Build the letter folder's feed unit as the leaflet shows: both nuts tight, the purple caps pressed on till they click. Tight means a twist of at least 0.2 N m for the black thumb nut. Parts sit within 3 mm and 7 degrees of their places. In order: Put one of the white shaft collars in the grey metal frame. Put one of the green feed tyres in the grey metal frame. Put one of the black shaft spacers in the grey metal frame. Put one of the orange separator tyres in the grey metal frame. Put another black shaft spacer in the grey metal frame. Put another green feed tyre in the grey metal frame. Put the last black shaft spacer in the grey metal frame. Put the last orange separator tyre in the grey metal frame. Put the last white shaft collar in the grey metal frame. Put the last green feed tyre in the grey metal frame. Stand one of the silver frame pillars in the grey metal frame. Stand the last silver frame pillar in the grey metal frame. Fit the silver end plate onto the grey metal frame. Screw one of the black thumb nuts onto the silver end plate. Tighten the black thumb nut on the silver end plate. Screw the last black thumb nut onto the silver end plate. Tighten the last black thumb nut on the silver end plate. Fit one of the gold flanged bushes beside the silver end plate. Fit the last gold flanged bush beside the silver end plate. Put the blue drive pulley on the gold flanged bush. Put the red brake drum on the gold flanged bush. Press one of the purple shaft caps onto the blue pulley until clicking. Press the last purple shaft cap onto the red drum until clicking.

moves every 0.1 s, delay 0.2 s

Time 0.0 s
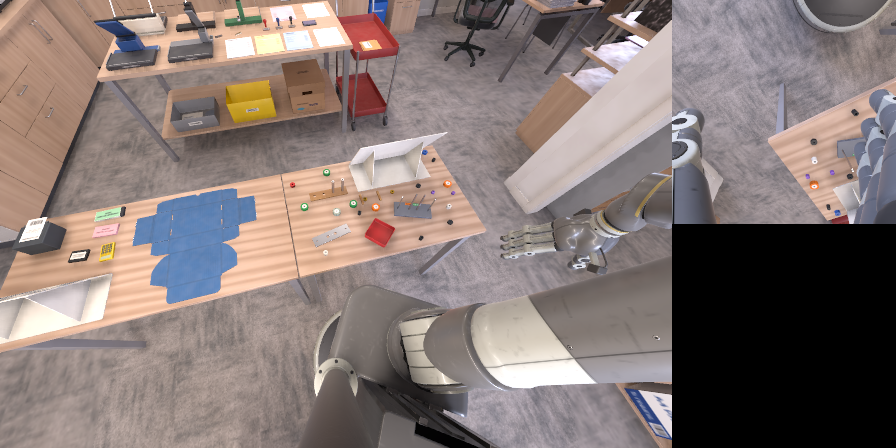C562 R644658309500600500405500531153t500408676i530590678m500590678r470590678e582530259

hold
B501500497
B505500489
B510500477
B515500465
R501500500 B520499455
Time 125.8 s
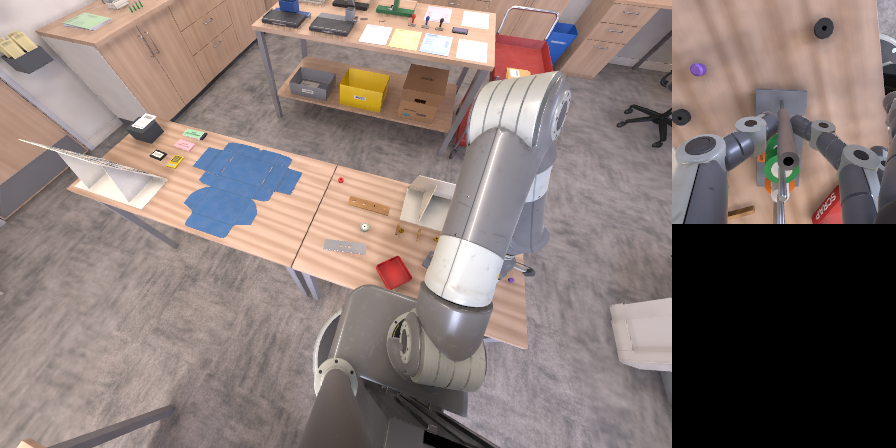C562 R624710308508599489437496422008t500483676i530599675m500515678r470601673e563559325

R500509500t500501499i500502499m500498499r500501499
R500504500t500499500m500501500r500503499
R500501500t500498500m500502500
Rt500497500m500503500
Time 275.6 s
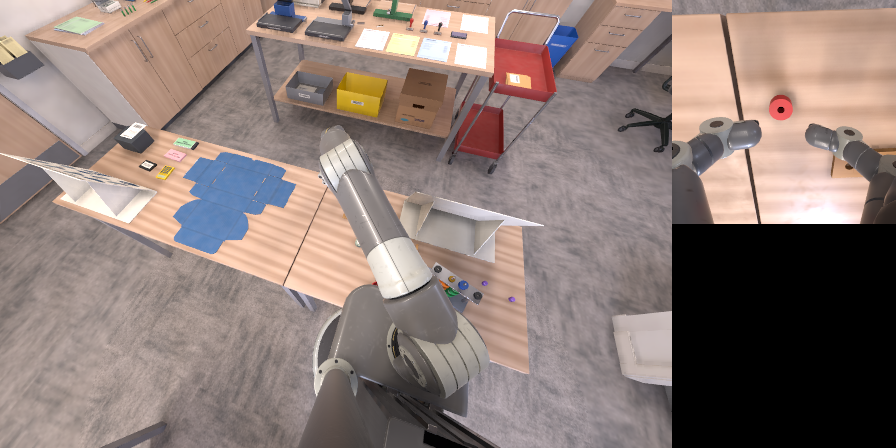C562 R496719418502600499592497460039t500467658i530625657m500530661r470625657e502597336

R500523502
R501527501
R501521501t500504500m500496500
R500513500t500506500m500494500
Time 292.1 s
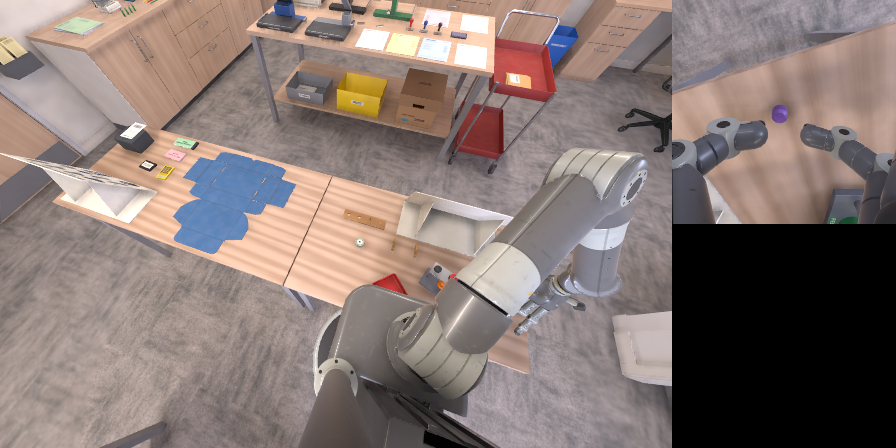C562 R666723291498600498438497422029t500473657i530622659m500525660r470625657e605580313

R500506501
R501515501
R501519501
R501516500t500501500i500503497m500499500
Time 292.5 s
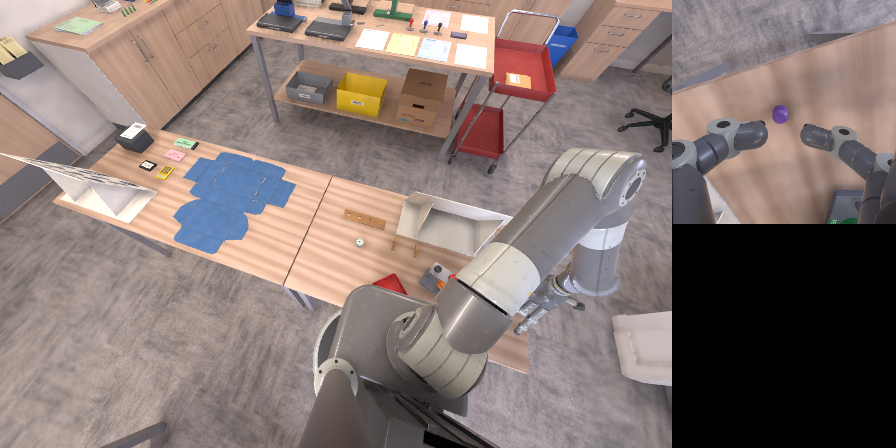C562 R666725291498600498437497422029t500473657i530622659m500525660r470625657e607582314

R500511500t500509500m500491500
R500507500t500502500i500502498m500497499r500499501
R500504500t500507497i500500499m500489495r500495505
Rt500502500i500504497m500495500r500500499
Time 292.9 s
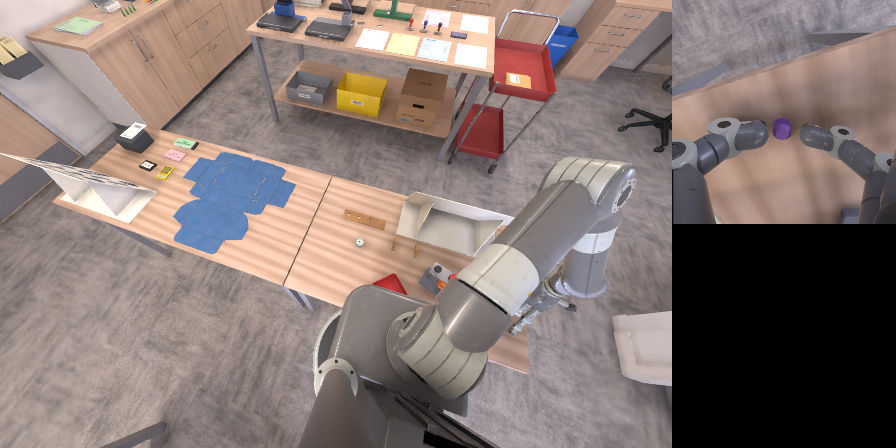C562 R667731291498600498438497422019t500478658i530621660m500520660r470625657e609586314

Rm500497502r500501499
Rt500501499i500504496m500496499r500501499
Rt500508495i500499501m500486491r500495504
R500497500t500514491i500494504m500478484r500493506
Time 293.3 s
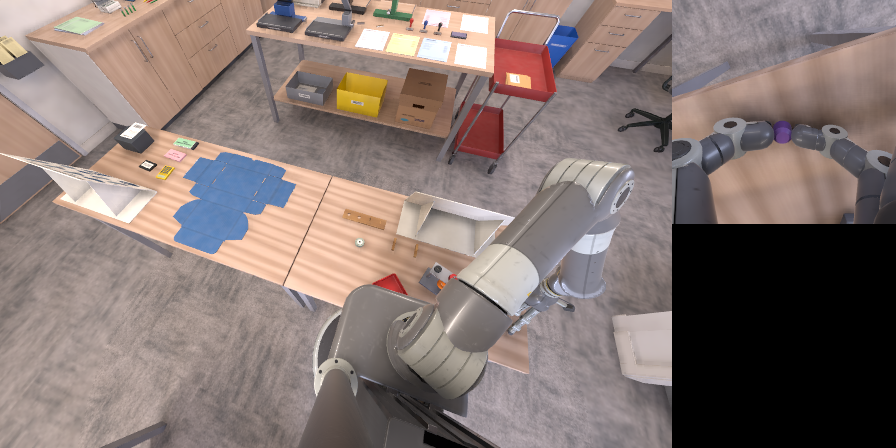C562 R667731291498600498438497422015t500479658i530622660m500517660r470624657e609586314

R500490500t500513492i500493505m500479487r500492506
R497482500t500515493i500492506m500477487r500492506e494484497
R492474501i500492505r500492506
R483467504i500492505r500492505
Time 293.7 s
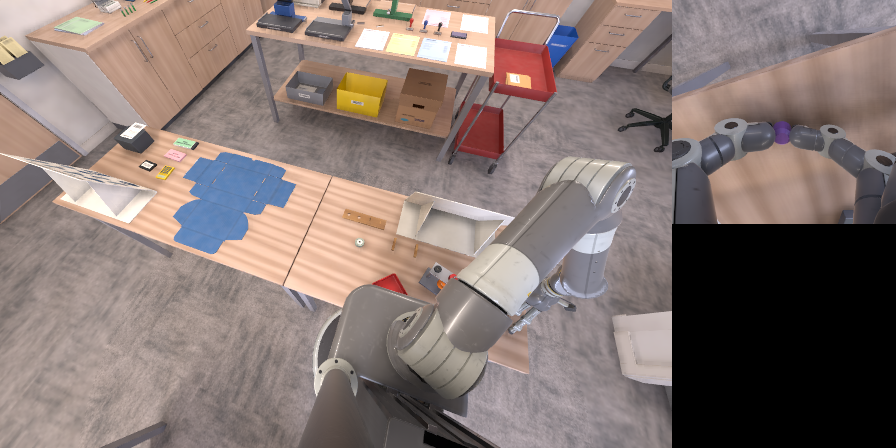C562 R666729291498600498437497422012t500480656i530614665m500515658r470616664e607583313

R473463506i500492505r500492505
R466459506t500513493i500492505m500479487r500492505
R462456507t500512494i500493504m500480489r500492505
R459458508500500501500t500511495m500482490r500491504
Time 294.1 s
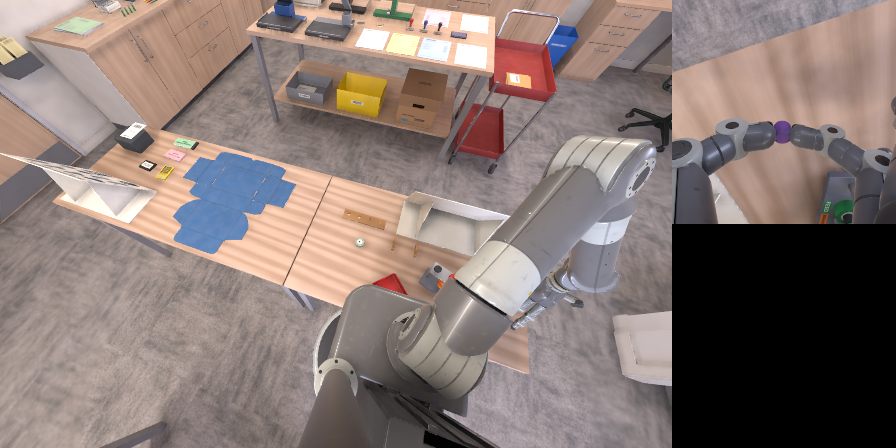C562 R655711293499600498437498422011t500481657i530603673m500515659r470605671e595567313

R456463508r500494503
R451472509500500501500t500510495i500498501m500483490r500496502
R445483510i500498501m500484491r500497501
R442489511t500509495
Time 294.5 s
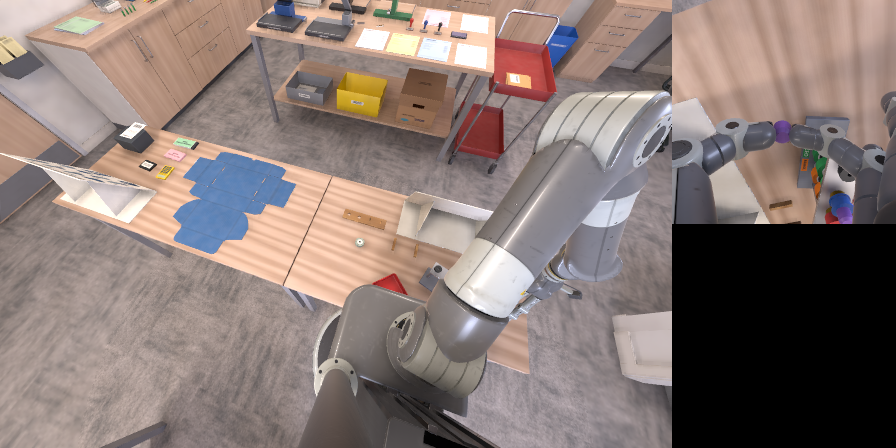C562 R636695297499600499437499422011t500481657i530599675m500515659r470597675e575549311

R441491512500500500500
R444495510
R450501509t500509496i500499500m500485492
R463507507
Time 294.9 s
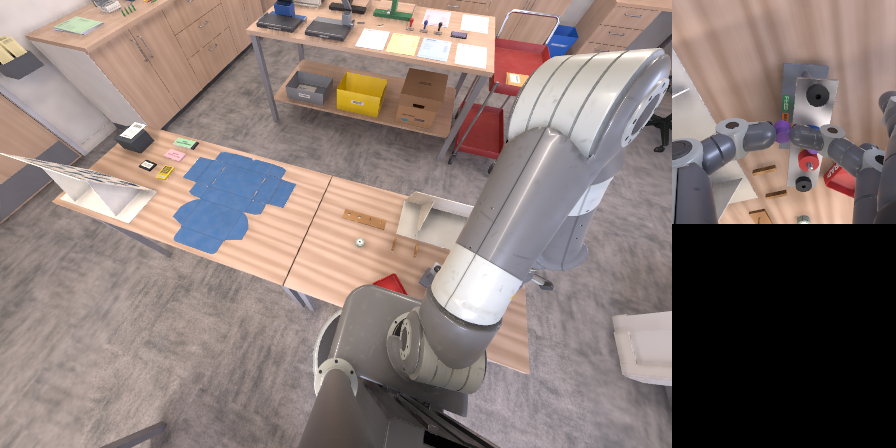C562 R613691301500600500437500422011t500480657i530598675m500515659r470594676e555540305

R479512504i500498500e499500502
R491510502i500498501
hold
hold
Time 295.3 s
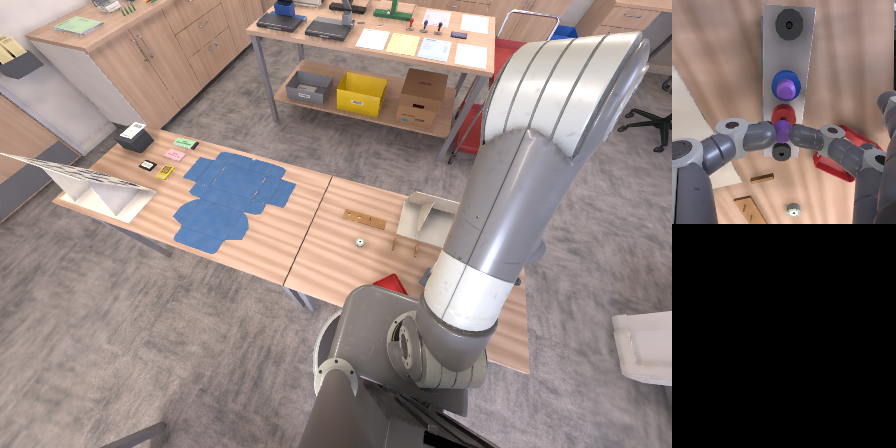C562 R600694303500600499437499422012t500480657i530595676m500515659r470594676e552539305

hold
R500501500
R500503500
R500504500
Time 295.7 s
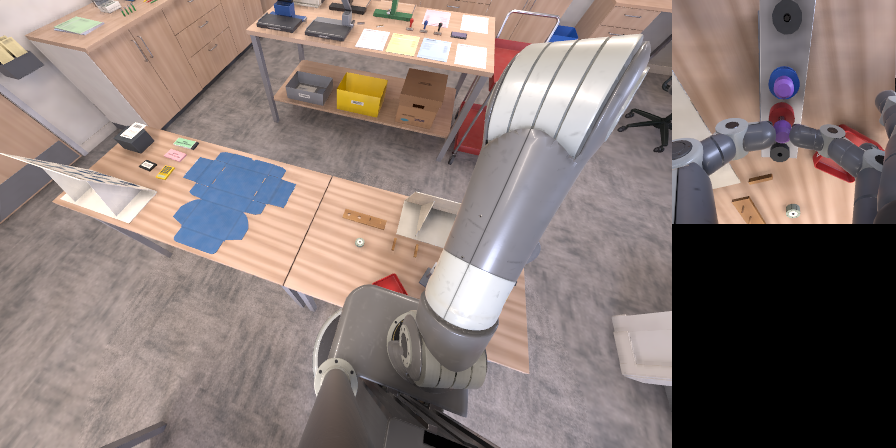C562 R599695303499600499437499422012t500480657i530595677m500515659r470594676e552539306

R500505500
R500504500
R500504500
R500504501
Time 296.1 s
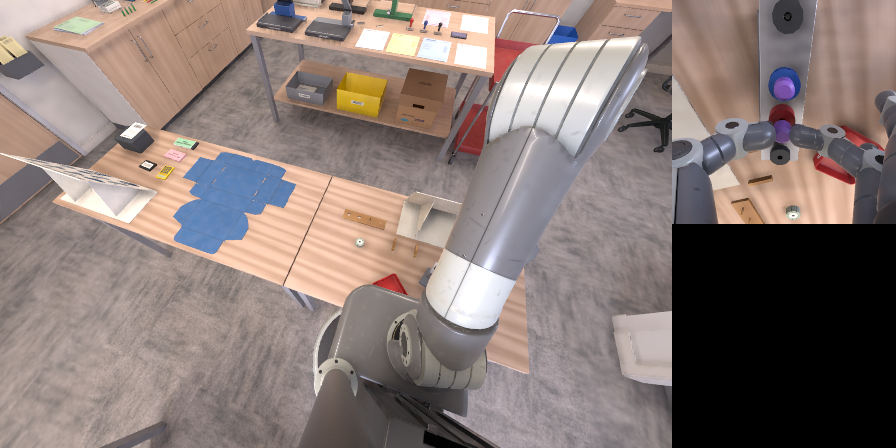C562 R599697303499600499437499422012t500480657i530595677m500515659r470594676e554540307

R500504501
R500503500
R500500500
hold
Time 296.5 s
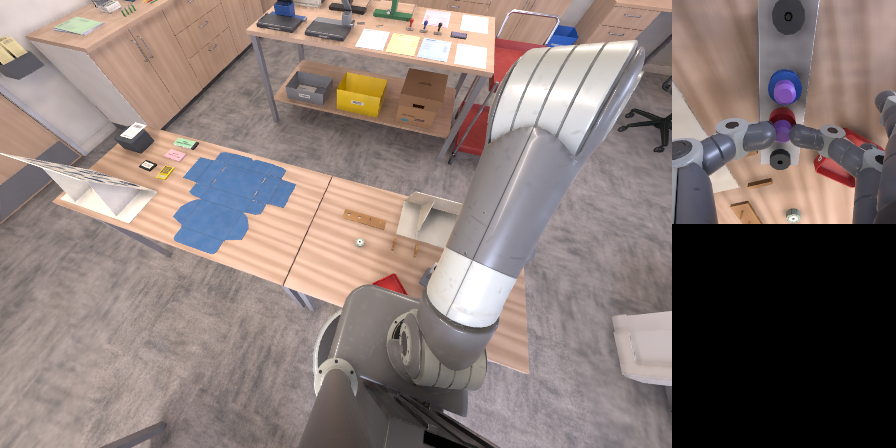C562 R599698303499600499437499422012t500480657i530595677m500515659r470594676e555541308

hold
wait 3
R499501501m500484491
R499503501
R499504501
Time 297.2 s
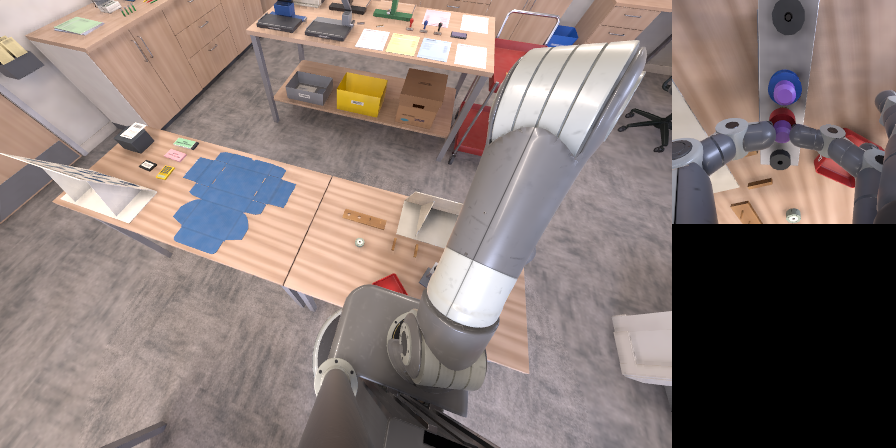C562 R599698303499600499437499422012t500480657i530595677m500515659r470594676e555541308

R500504501
Rt500510495m500482489
R499503501t500511495m500480489
Rt500512494m500480488
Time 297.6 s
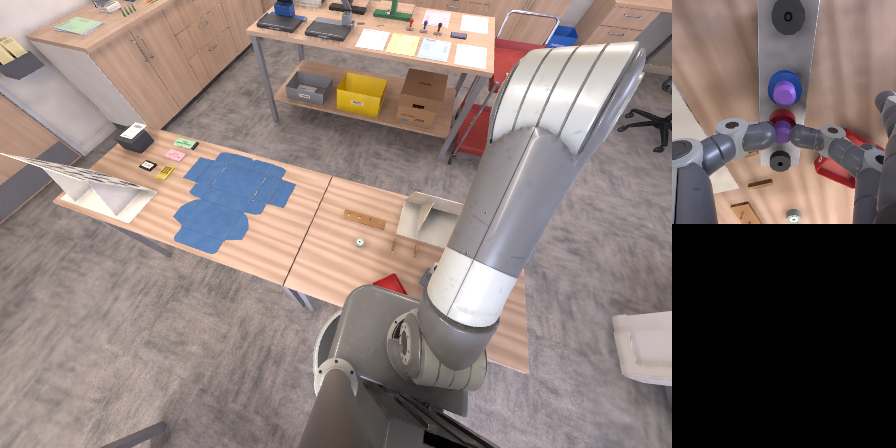C562 R599699304499600499437499422012t500481657i530595677m500515658r470594676e555541308

Rm500479488
Rt500509496m500484491
R499500501t500503499m500494498
R499499501t500499500m500500501
R499499501t500498500m500502500
Rt500497500m500503500
Rt500496500m500504499
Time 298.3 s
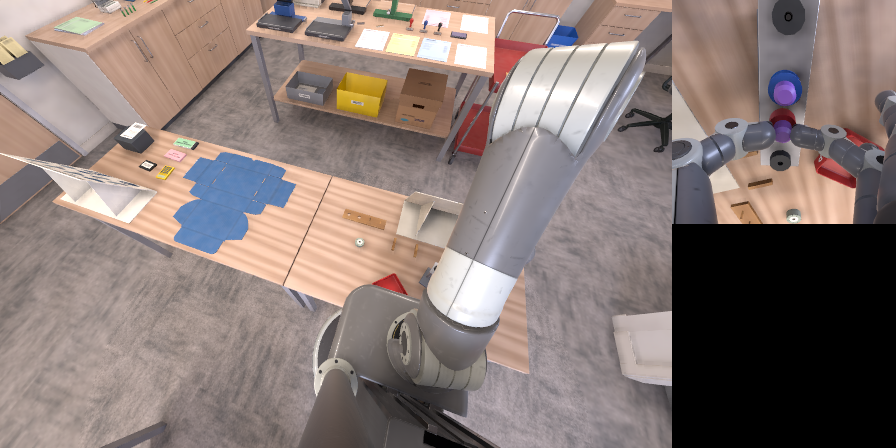C562 R599698304499600499437499422014t500479657i530595677m500516659r470594676e555541308

Rt500495500i500515492m500505500r500514493
Rt500497501i500520488m500504501r500520489
R500499499t500497500i500520487m500504501
R500492499t500490501i500515489m500512501r500515490
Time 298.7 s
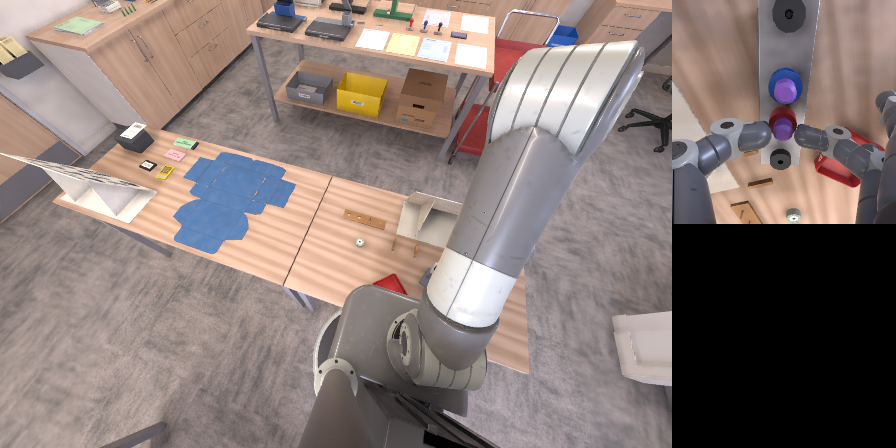C562 R599698304499600499437499422023t500475657i530603673m500521659r470602673e555541308

R500482500t500488502i500511492m500513502r500512491
R500469500i500507494r500509493
R500460500
R500459500i500501499r500502498
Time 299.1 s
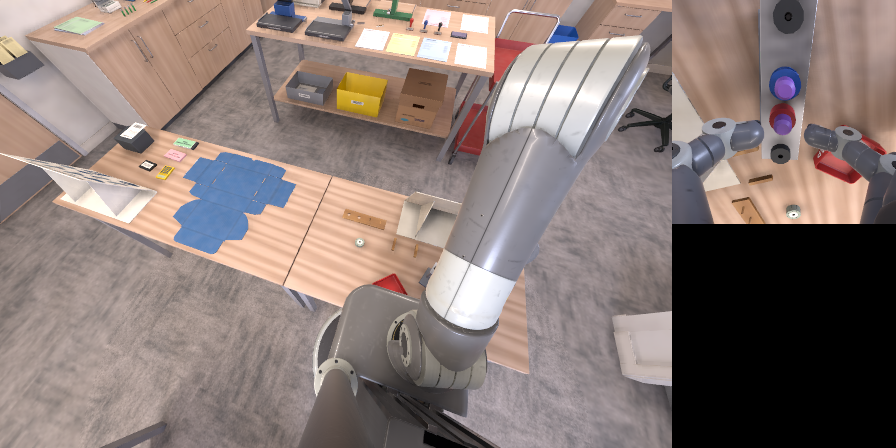C562 R599693303499600499437499422044t500466659i530623659m500533661r470621660e548536302

R500461500i500503497e480481461
R500469500i500503497r500501499e488485466
R501479500i500505496r500504497
R501490500i500503497
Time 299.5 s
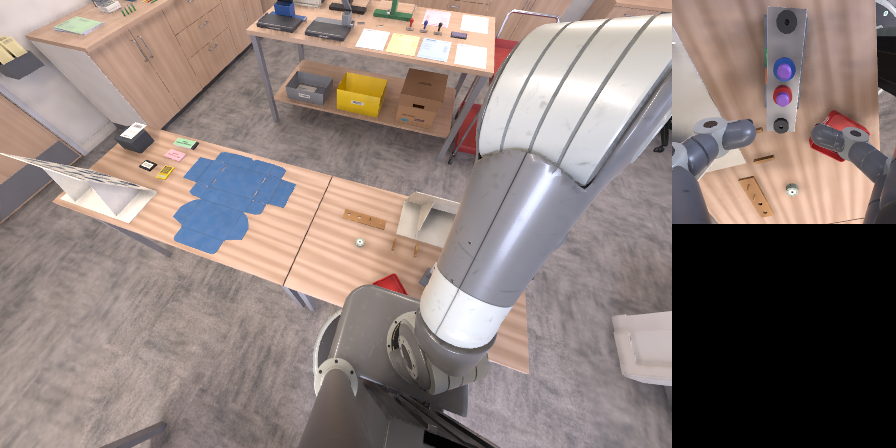C562 R599674304499600500437500422050t500462659i530620661m500535661r470622660e540528286

R500497501r500502498
Ri500505496
Ri500503497
hold
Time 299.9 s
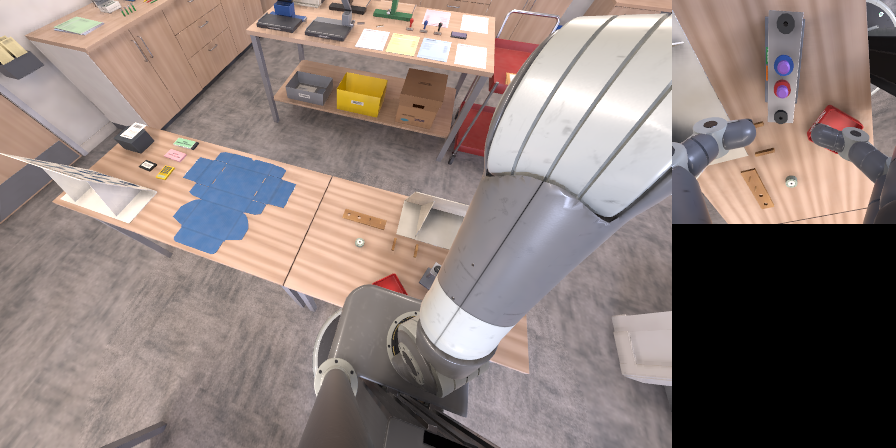C562 R599671304499600499437499422050t500462659i530620661m500535661r470625656e538527283

Ri500505496
Ri500505496
hold
hold
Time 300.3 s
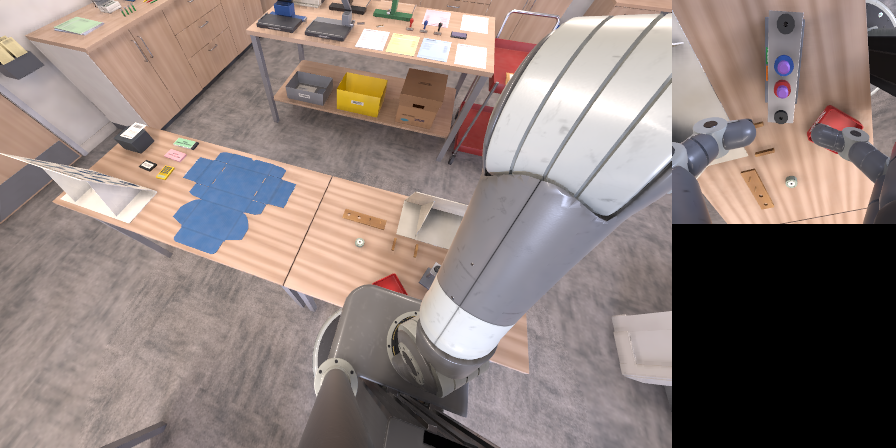C562 R599671304499600499437499422050t500462659i530621660m500535661r470625656e538527283

hold
hold
hold
hold
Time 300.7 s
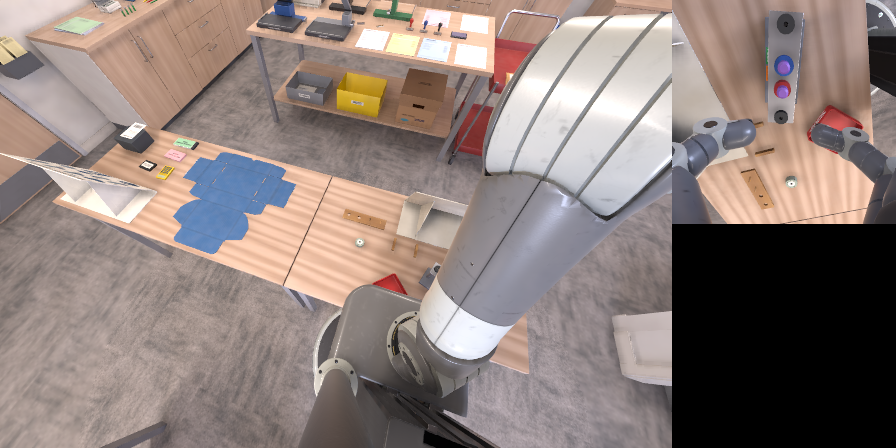C562 R599671304499600499437499422050t500462659i530624657m500535661r470625656e538527283

hold
hold
hold
hold
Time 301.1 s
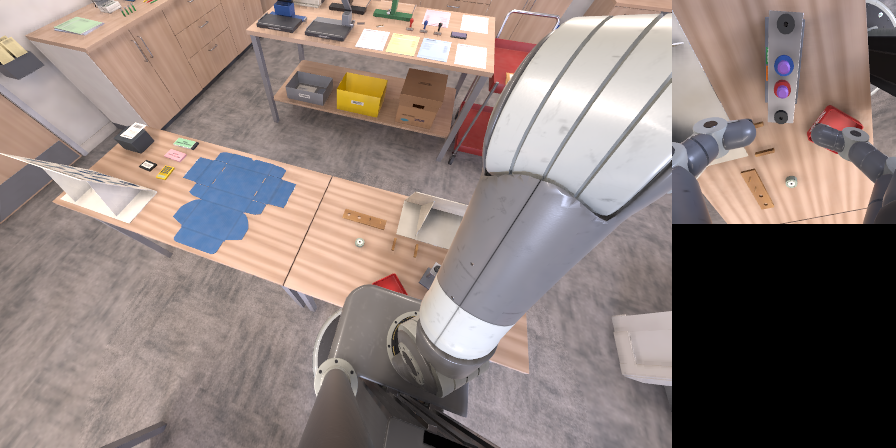C562 R599671304499600499437499422050t500462659i530624657m500535661r470625656e538527283

hold
hold
hold
hold
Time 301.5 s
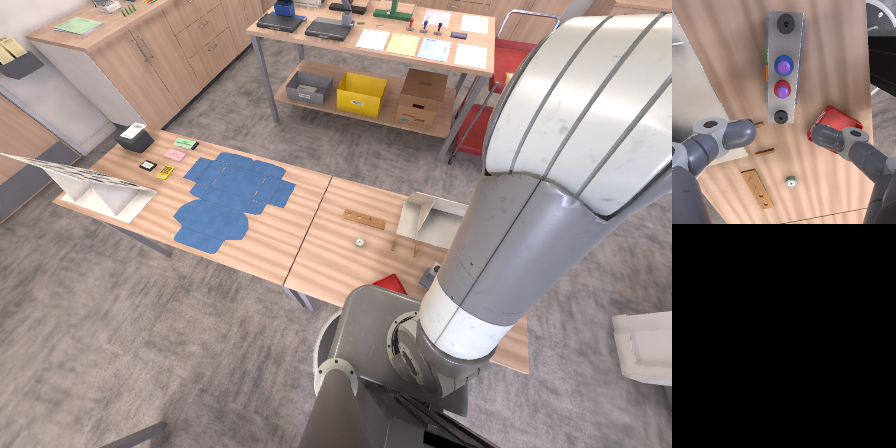C562 R599671304499600499437499422050t500462659i530624657m500535661r470625656e538527283

done
